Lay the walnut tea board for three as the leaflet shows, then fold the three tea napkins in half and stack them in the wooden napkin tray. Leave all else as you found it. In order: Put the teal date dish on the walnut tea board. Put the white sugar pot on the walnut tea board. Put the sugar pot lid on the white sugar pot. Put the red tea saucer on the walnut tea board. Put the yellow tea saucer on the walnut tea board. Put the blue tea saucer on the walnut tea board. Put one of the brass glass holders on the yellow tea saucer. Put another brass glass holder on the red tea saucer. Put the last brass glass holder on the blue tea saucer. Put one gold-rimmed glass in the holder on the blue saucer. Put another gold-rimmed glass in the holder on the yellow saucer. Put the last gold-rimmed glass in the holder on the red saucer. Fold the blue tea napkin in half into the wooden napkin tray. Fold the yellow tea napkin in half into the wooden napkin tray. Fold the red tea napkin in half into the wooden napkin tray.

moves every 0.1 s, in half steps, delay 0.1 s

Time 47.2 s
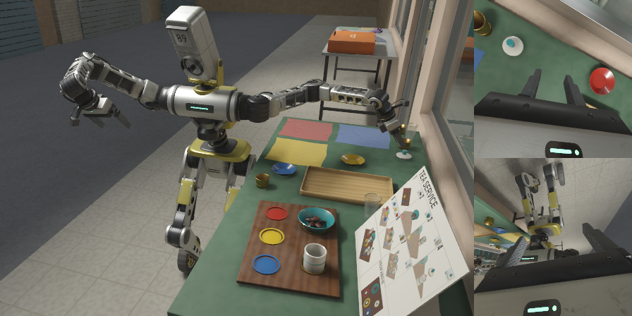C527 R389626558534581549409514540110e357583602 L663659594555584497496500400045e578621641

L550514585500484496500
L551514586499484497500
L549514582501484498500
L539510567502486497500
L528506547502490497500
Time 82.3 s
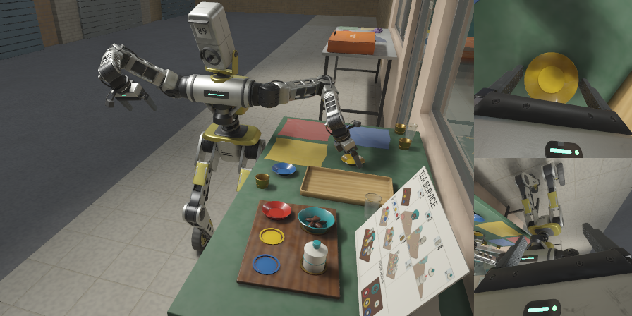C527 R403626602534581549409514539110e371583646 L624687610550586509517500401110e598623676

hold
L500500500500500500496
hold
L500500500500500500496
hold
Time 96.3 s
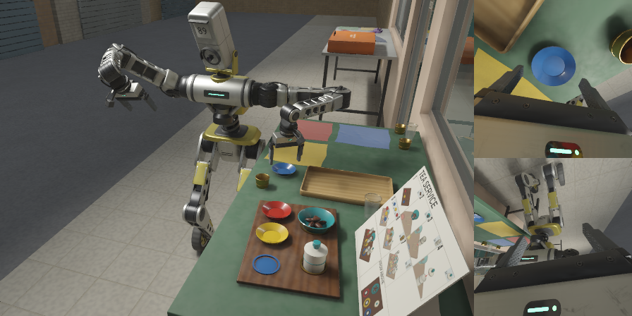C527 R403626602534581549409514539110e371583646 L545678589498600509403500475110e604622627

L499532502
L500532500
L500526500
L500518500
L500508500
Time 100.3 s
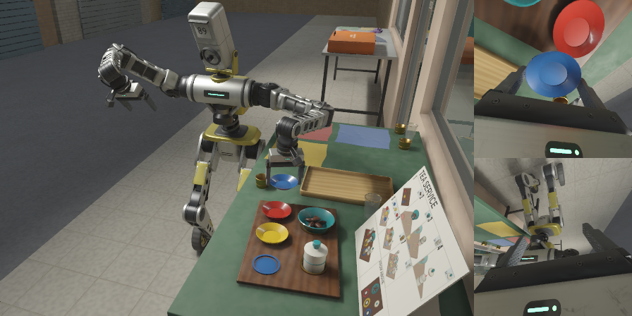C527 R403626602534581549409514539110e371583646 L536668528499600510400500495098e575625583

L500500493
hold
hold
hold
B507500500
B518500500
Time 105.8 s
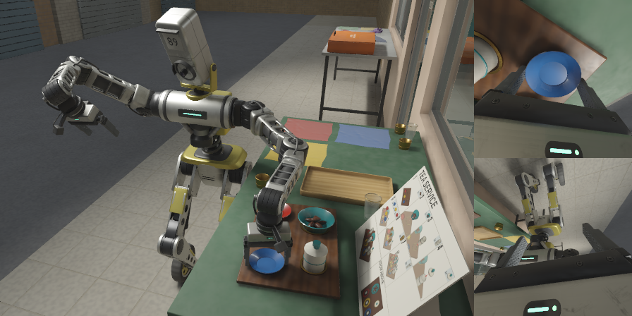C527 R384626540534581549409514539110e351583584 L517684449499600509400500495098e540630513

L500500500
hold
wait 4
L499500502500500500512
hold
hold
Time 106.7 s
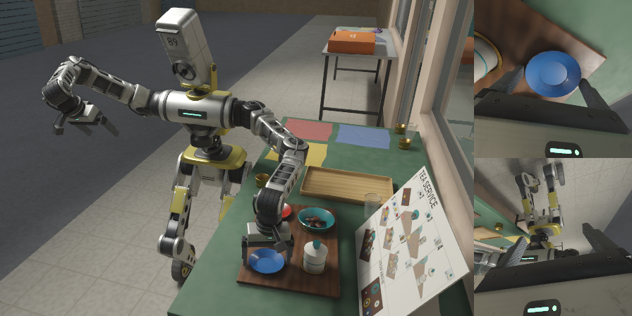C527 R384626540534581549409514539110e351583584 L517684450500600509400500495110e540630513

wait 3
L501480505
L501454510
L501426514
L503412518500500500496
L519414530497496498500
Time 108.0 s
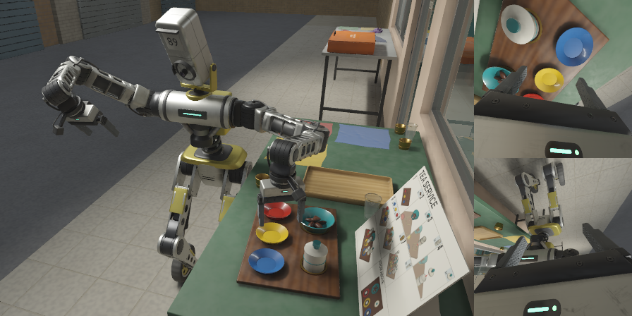C527 R384626540534581549409514539110e351583584 L529658463502600500401502483098e560622525

L582492558482476494500
L582492558484476495496
L582492558484478495500
L582492558485478494496
L582492558483476493500
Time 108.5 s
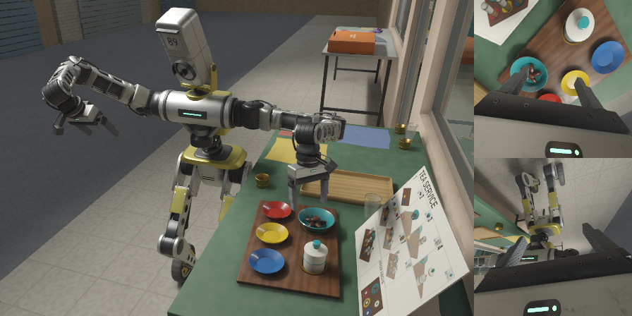C527 R384626540534581549409514539110e351583584 L551656479509598484408502461090e579622549

L584494559484476495496
L584496559487478495500e522504592
L583498561491478495500e513508584
L583498561496478495500e507508579
L584500562496478495500e503504574
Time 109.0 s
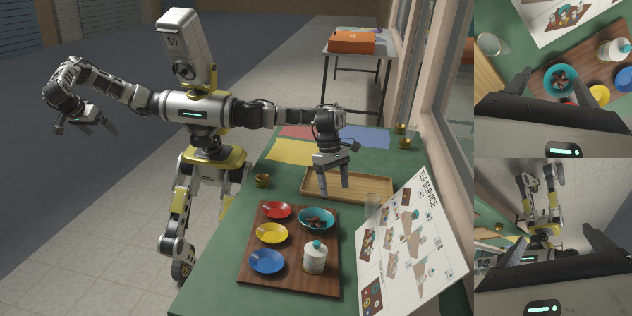C527 R384626540534581549409514539110e351583584 L574654495519595474419500441082e586623575

L585500560496478495500e496504570
L585502560497478494497e494506566
L583504561499478495500e492504560
L583504561498478496500e489504558
L585502560496478495500e488504551
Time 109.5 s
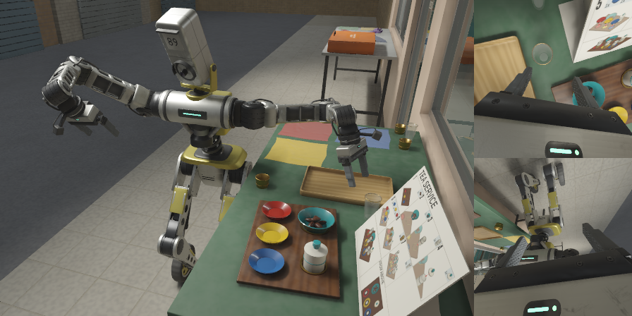C527 R384626540534581549409514539110e351583584 L598654512528593476433501426079e585625594

L584504562497476494500e488506544
L584504562497478494500
L583504561496478495500
L582504565496478495500
L580504566497476494500e489506526
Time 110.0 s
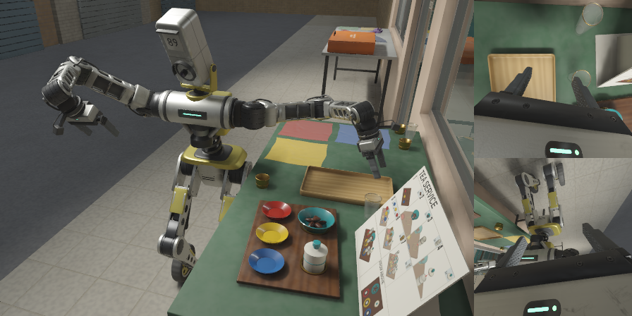C527 R384626540534581549409514539110e351583584 L621655529537591480451501413079e581626607

L579504567497476494500e491512520
L576506568496478495500
L573508573498478496500
L571508577499478497500
L568508577501480498500e496502511
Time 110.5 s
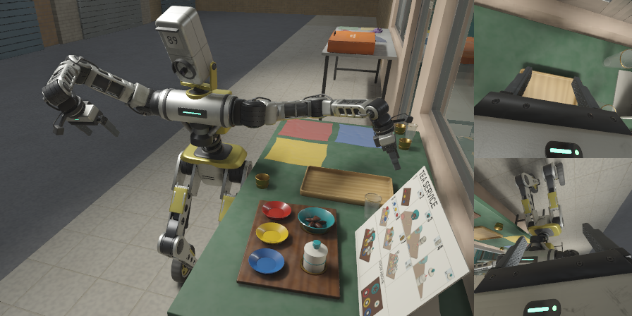C527 R384626540534581549409514539110e351582584 L642657548545588486471500404079e578627614

L565508578501480498500e496506507
L562506581499480497500
L561508582500480496500
L561512585500478496500
L557510580499480497500
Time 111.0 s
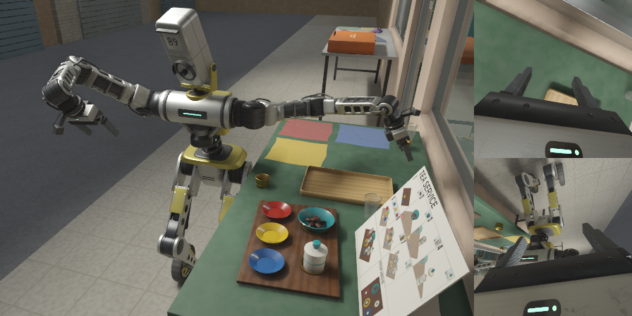C527 R384626540534581549409514539110e351583584 L660659571548587495490500401079e577627616

L545508566501484498500
L533504547501488498500
L518500525
L506500506
hold
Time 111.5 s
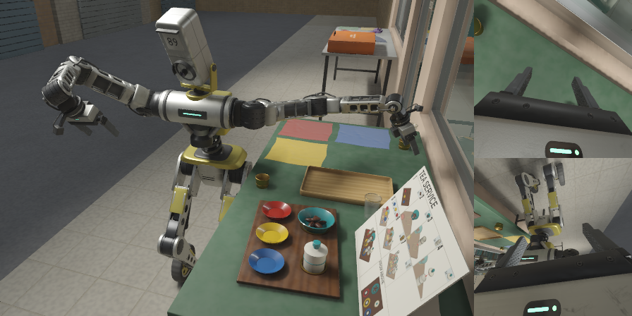C527 R384626540534581549409514539110e351583584 L671661586549587501503500400079e579626614

hold
hold
hold
B497500500
B488500500
B476500500
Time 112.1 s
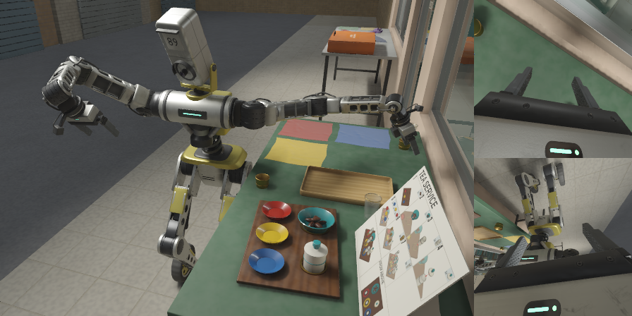C527 R384626540534581549409514539110e351583584 L671661586550587502503500400079e579626614

B463500500
L501500503 B453500500
B445500500
B440500500
B437500500
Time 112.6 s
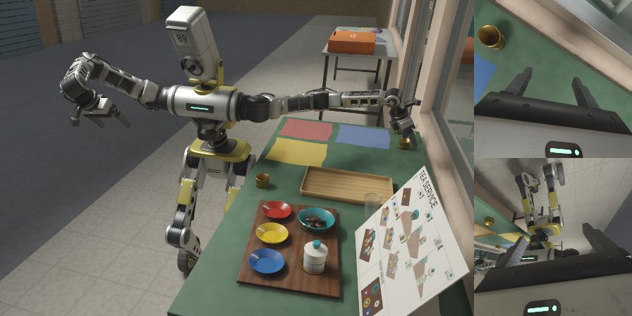C527 R390626560534580549409514539110e358583604 L678661606550587502503500400079e585626634

B438500500
B442500500
B448500500
B456500500
B467500500
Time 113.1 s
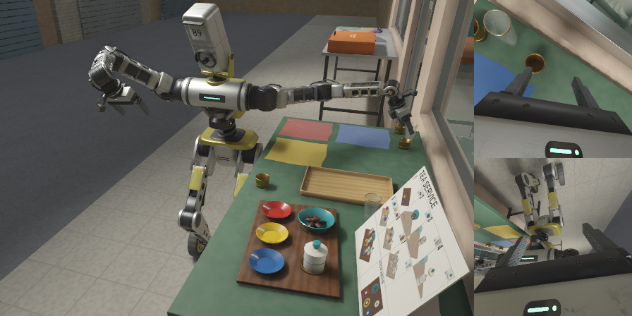C527 R400626592534581549409514539110e368583636 L688661638550587501503500400079e595626665

B479500500
B491500500
hold
hold
hold
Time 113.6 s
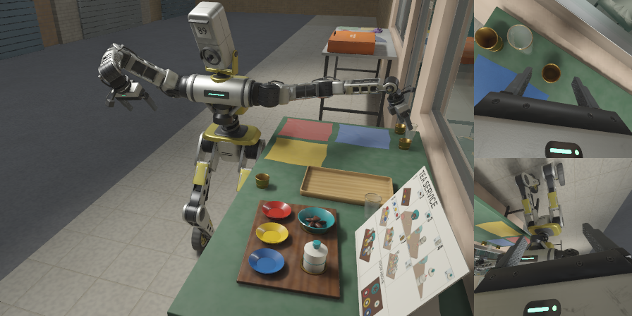C527 R403626602534581549409514539110e371583646 L691661648550587501503500400079e598626675

hold
hold
L503508499
L507518500
L512528500
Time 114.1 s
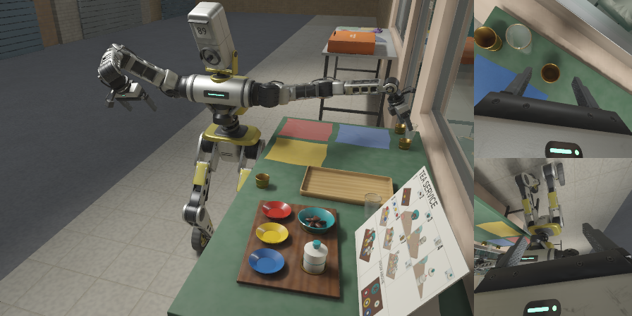C527 R403626601534581549409514539110e371583645 L691662648550587501503500400079e598626675

L513536501
L513538501
L513538501
L512540500
L507540500
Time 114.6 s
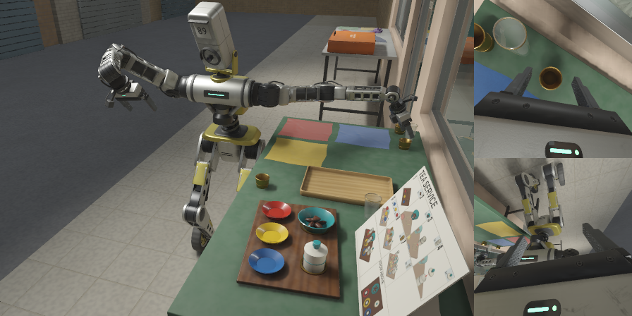C527 R403626602534581549409514539110e371583646 L695672648550587501503500400079e600630671

L504540500
L502540501
L500532500
L500522500
L500512500
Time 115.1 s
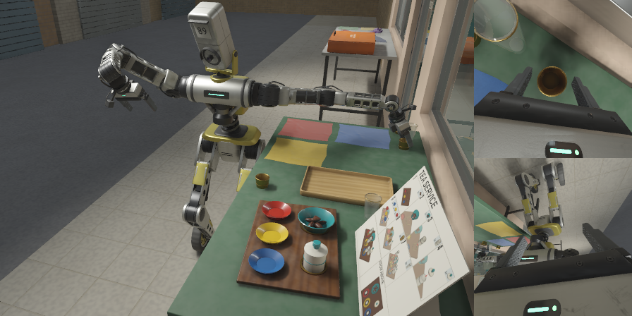C527 R403626602534581549409514539110e371583646 L696682648550587501503500400079e600634670

hold
hold
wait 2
L500500500500500500496
hold
L500500500500500500496
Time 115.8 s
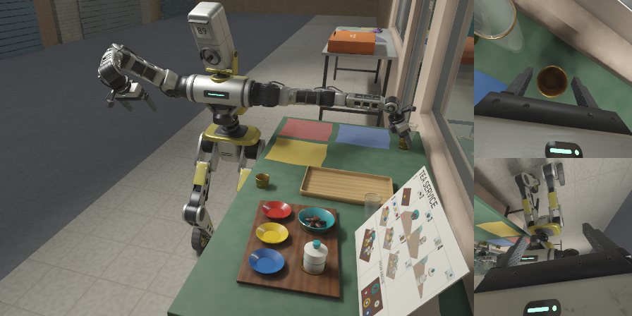C527 R403626602534581549409514539110e371583646 L696683648550587501503500400075e600635669

L500500500500500500496
L500500500500500500496
L500500500500500500496
L500500500500500500496
L500500500500500500496
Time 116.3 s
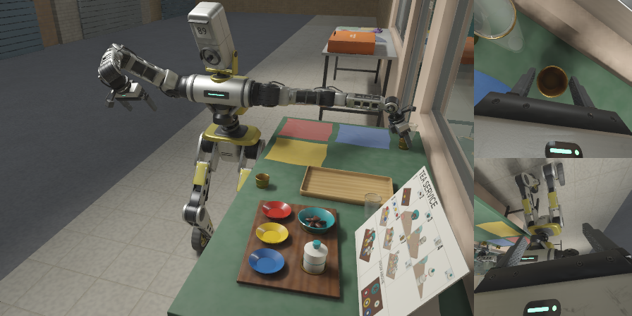C527 R403626602534581549409514539110e371583646 L696683648550587501503500400065e600635669

L500500500500500500496
L500500500500500500496
L500500500500500500496
L500500500500500500496
L500500500500500500496
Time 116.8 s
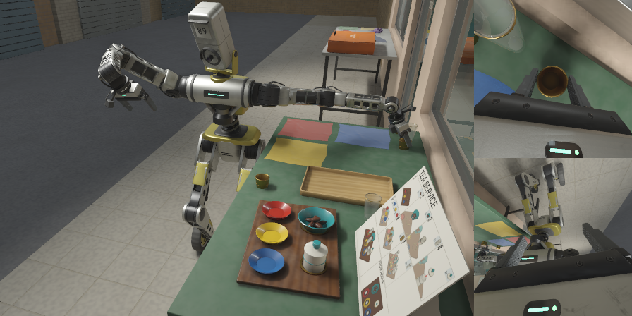C527 R403626602534581549409514539110e371583646 L696683648550587502503500400055e600635669

L500500500500500500496
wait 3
L500500500500500500506
hold
hold
L500478500
L497454498
L489432487e499476509
L479424473500504500500
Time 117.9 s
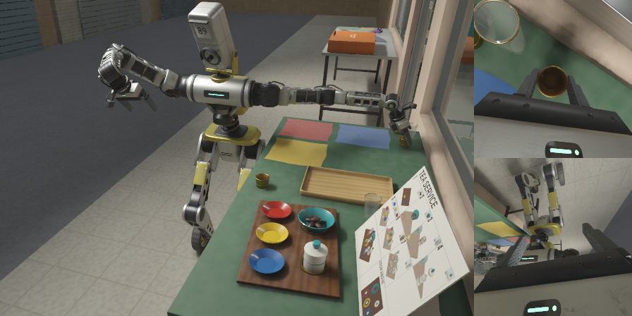C527 R403626602534581549409514539110e371583646 L695679648550587502503500400054e600633670

L461442452500512500500
L446470431500518500500
L438488419500520500500
L437496418500520500500e492510514
L437496418499518502500
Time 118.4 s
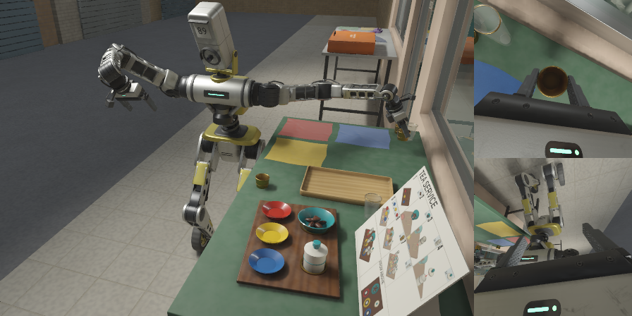C527 R403626602534581549409514539110e371583646 L684666633550586496491500400054e598628676

L437496418499518502500
L436496420500520500500
L434496419500520500500e502506492
L432496423499518502500
L431496424499518502500
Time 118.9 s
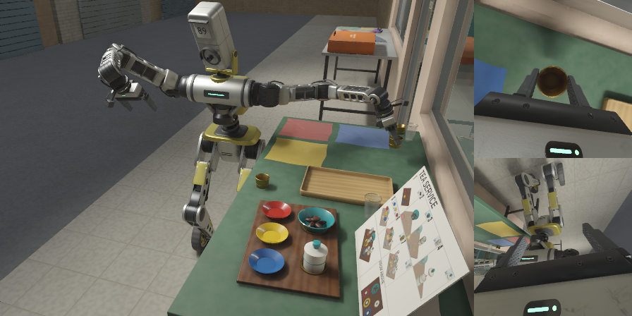C527 R403626602534581549409514539110e371583646 L666665611549586487473501404054e598630676

L429496428500518500500
L426496428500520500500e508504482
L425496430500522500500
L423494429500524500500
L421496433500524500500
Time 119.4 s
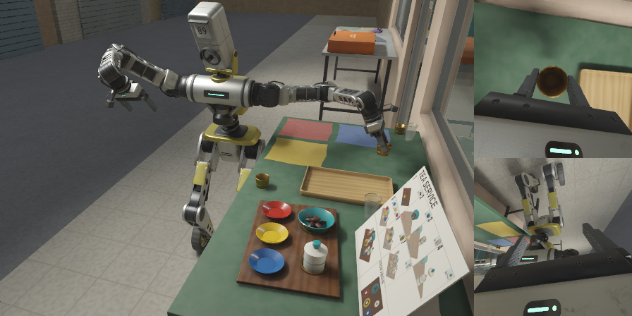C527 R403626602534581549409514539110e371583646 L646664591545586478456500410054e600629670

L419498436499524502500e510502471
L418498438499524502500e510506467
L417498439500524500500
L416500441500524500500
L415500440500524500500
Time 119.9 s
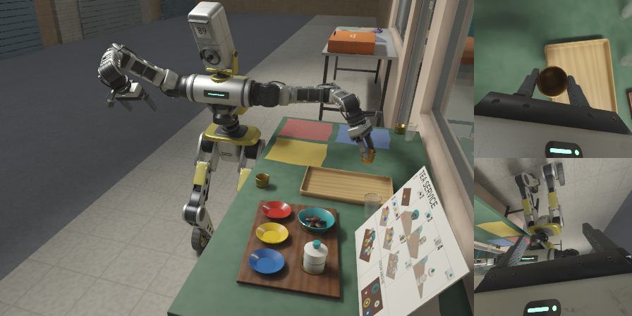C527 R403626602534581549409514539110e371583646 L624663573539586468437500423054e603628661

L414498442500522500500
L414498442500522500500e508498440
L415498443500524500500e506498439
L416498441499524502500e502494434
L414498442499524502500e499496432
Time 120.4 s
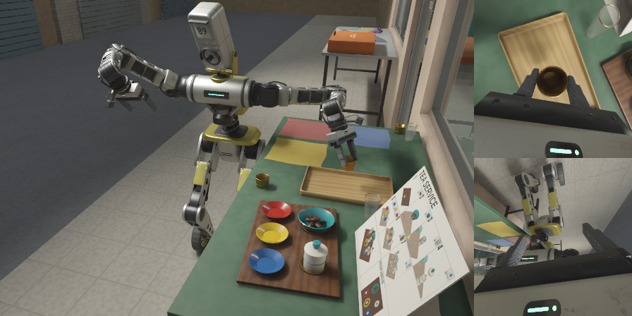C527 R403626602534581549409514539110e371583646 L600663557532586461421501438054e605627646

L414498442500524500500
L417498439500524500500
L418500438500524500500
L419500436500524500500
L419500436500522500500
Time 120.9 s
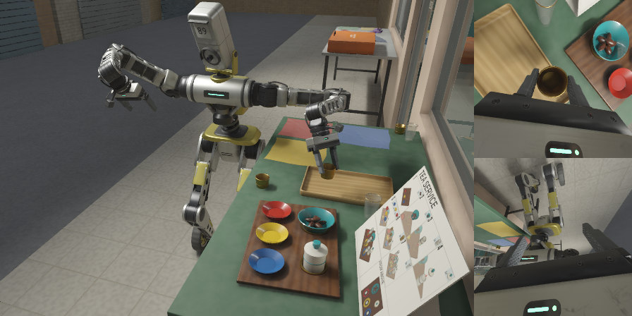C527 R403626602534581549409514539110e371583646 L577663540522587455409501458054e604624625

L423502434499520502500
L424502432499520502500
L425502430500518500500
L426502428498518499500
L430504426498518499500e449492433
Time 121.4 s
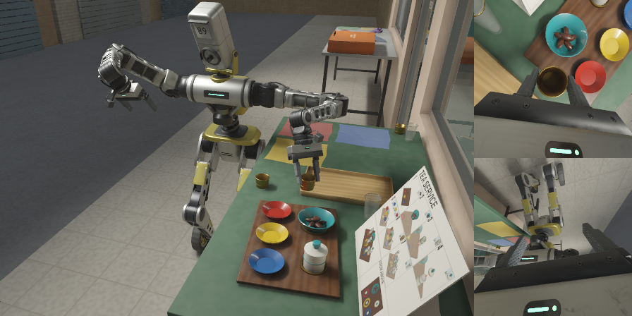C527 R403626602534581549409514539110e371583646 L555663521512587452403500476054e594623603

L433506425500518500500e445490435
L433504425499518502500
L433504425498518499500
L434504424498518499500
L436504427500518500500
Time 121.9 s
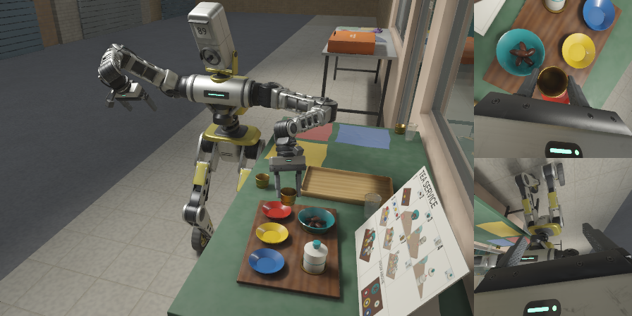C527 R403626602534581549409514539110e371583646 L536665501504587451400501493054e578621585

L449504442499514502500
L463502457497510501500
L483500478
hold
hold
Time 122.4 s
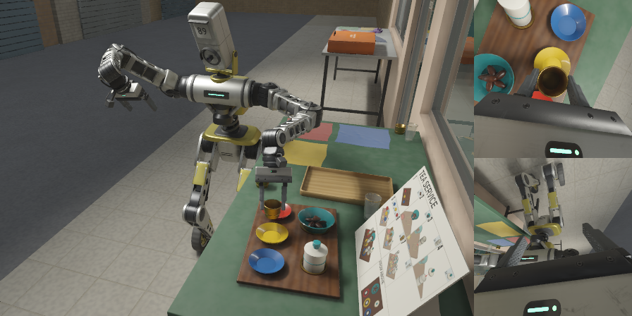C527 R403626601534581549409514539110e371583646 L523666487498587450400500505054e563622575

hold
L500500500
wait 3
L499502490
L499506478
L498512468
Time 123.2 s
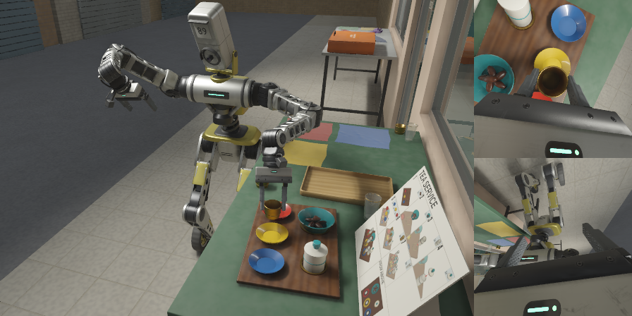C527 R403626602534581549409514539110e371583646 L524666486498586450400500504054e562622575

L499518462
L500526465
L499534474
L498530487
L499524497
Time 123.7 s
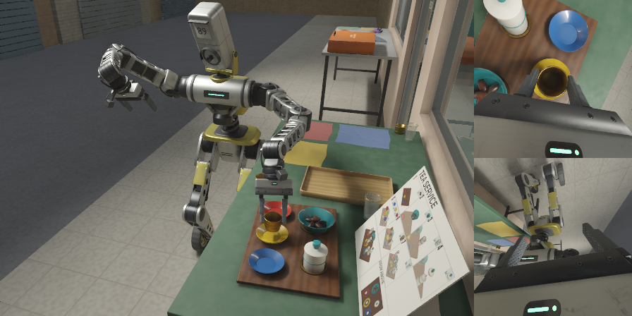C527 R403626601534581549409514539110e371583646 L523673478498587450400500504054e553625571

L500512500
hold
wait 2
L500500500
L500502500
L499504502
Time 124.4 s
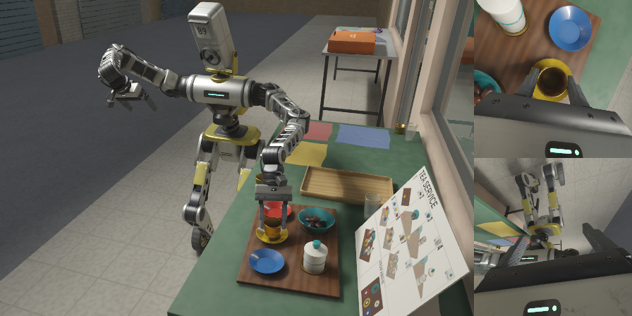C527 R403626602534581549409514539110e371583646 L523676477498586450400500504054e552627571

L501504503
L502504501
L500504500
hold
L499502502
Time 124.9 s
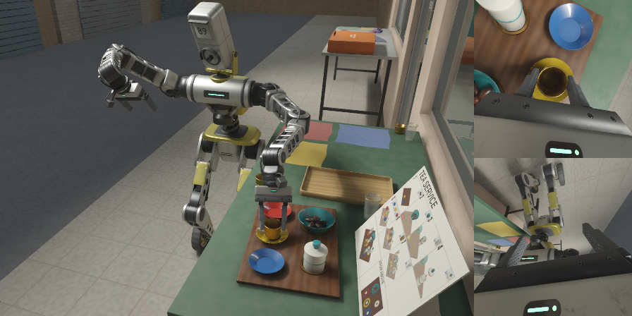C527 R403626602534581549409514539110e371583646 L523677477498586450400500504054e552627571

L499504502
L500504500
L500504500
L500504500
hold
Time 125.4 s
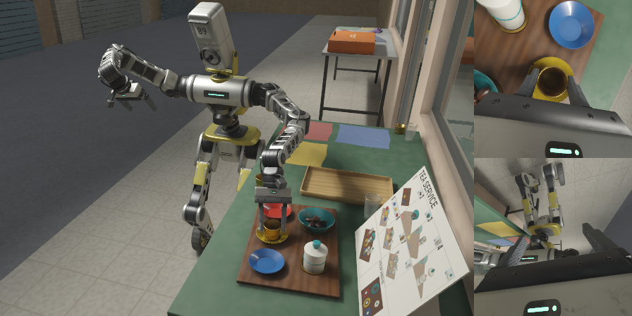C527 R403626602534581549409514539110e371583646 L523679477498586450400500504054e552628571

L500502500
L500504500
hold
L500506500
L500508500
L500500500
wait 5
L500500500500500500522
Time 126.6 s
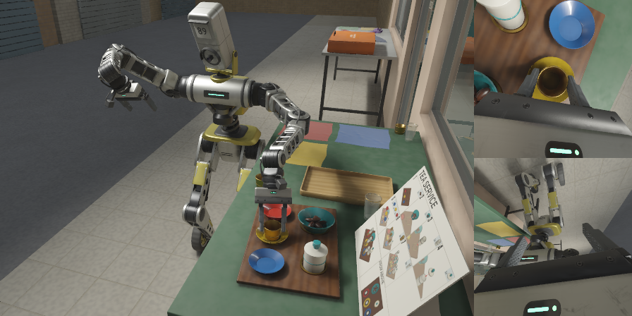C527 R403626602534581549409514539110e371583646 L523679477498586450400500504054e552628571

hold
hold
hold
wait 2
L500484507
L500464516
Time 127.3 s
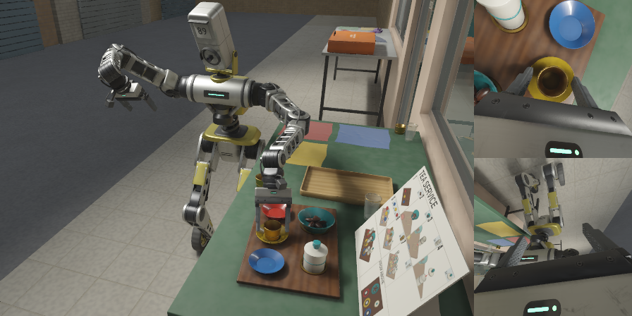C527 R403626602534581549409514539110e371583646 L523679478498586450400500504076e552628571

L502444529
L502436540503500499503
L501448561507502500500
L500468579512504500500
L500486586514504499500
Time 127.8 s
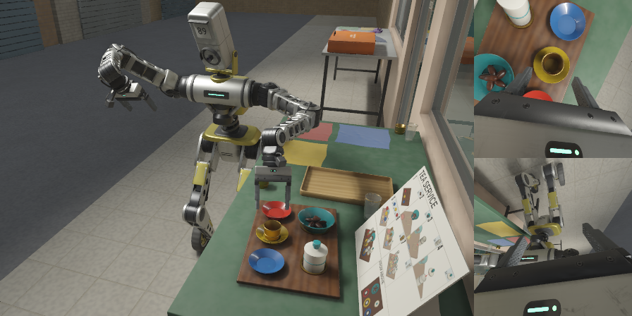C527 R403626602534581549409514539110e371583646 L523665490498588452400500505079e562622575

L499496588514504499500
L498500590516504500500
L499500592517504499500
L499500592517504499500
L497502591517502499500
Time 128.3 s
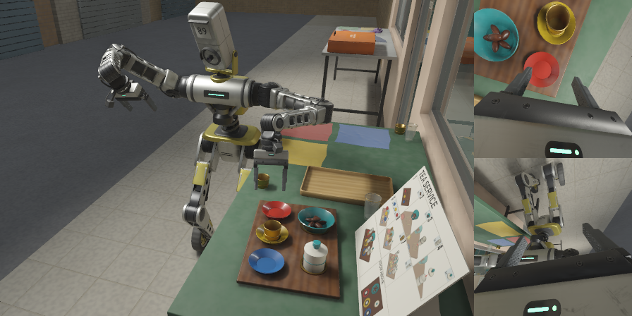C527 R403626602534581549409514539110e371583646 L523663514497593465400501509079e575621583

L497504591514502499500
L495506590512502500500e529494526
L494508592512502500500
L493508591512502500500
L494510589513502498500
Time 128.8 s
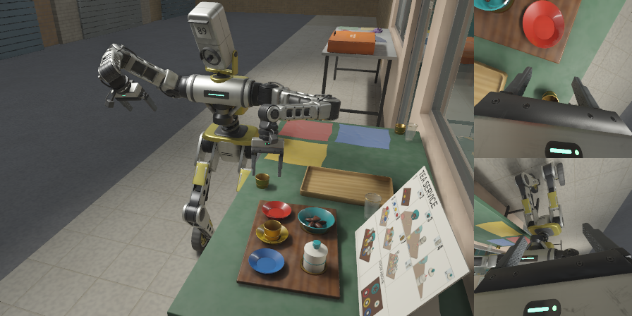C527 R403626602534581549409514539110e371583646 L522664539497597475401500511079e583620590

L493510586513502498500
L493508570510502499500
L497506549
L498504527504502500500
hold
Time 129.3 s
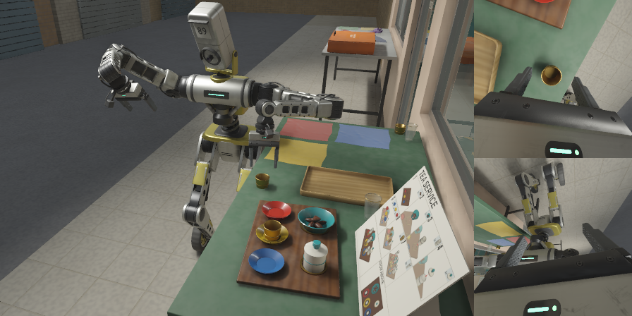C527 R403626602534581549409514539110e371583646 L521666558498598482401500513079e588621594

hold
hold
hold
L499508502
L500518504
L501528510500498500500
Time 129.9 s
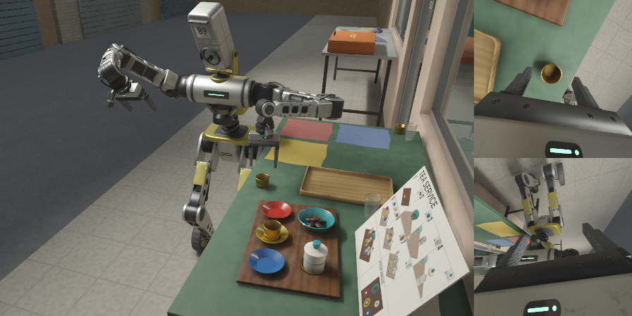C527 R403626602534581549409514539110e371583646 L521667558498599483401500513079e588621595

L502534513
L501538510
L500540507
L500540504
L499540502
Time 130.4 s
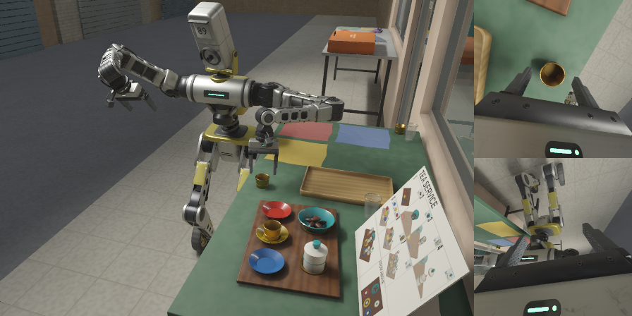C527 R403626602534581549409514539110e371583646 L521676561498599483401500512079e589624596

L500532500
L500522500
L500512500
hold
hold
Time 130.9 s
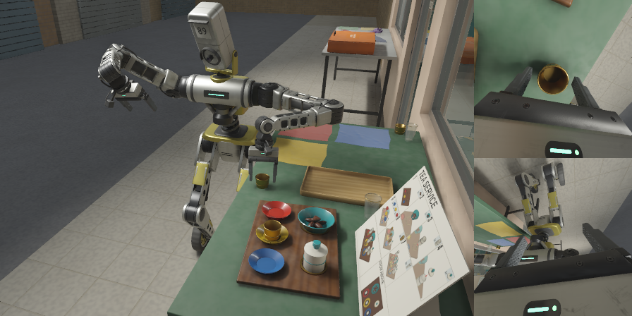C527 R403626602534581549409514539110e371583646 L521684561498599483401500512079e589626596

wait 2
L500500500499500502496
hold
L502500501500500500496
hold
L500500500500500500496
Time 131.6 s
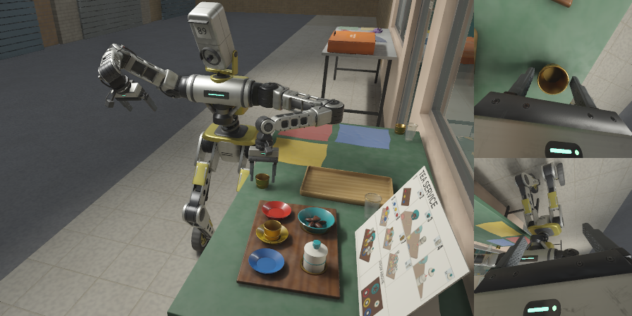C527 R403626602534581549409514539110e371583646 L521684561498598483401500512071e589626596

hold
L500500500500500500496
hold
L500500500500500500496
hold
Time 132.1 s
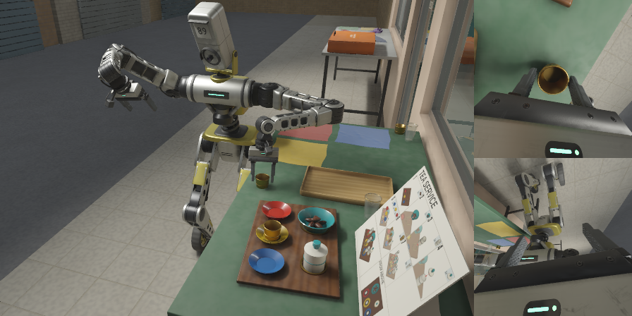C527 R403626602534581549409514539110e371583646 L521684561497598483401500512059e589626596

L500500500500500500496
hold
L500500500500500500496
hold
L500500500500500500496
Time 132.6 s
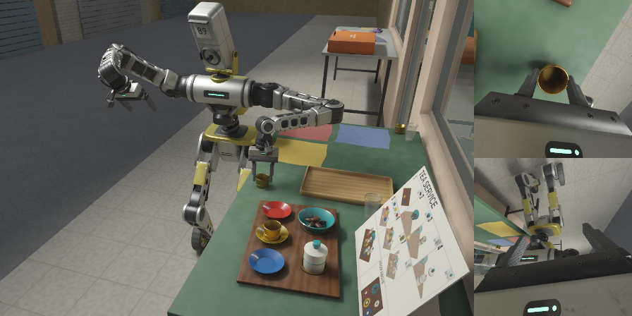C527 R403626602534581549409514539110e371583646 L521684561497598483401500512053e589626596

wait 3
L500484500
L500466500
L499446497e499480497
L502436489
L506442471500498500500
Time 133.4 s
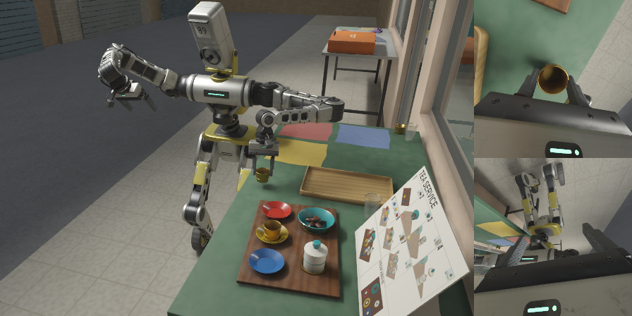C527 R403625602534581549409514539110e371583646 L521675560497598483401500512053e589624596

L510458452500496500500
L512476437498494499500
L514490429498494499500
L515498428500494500500
L516500430500494500500
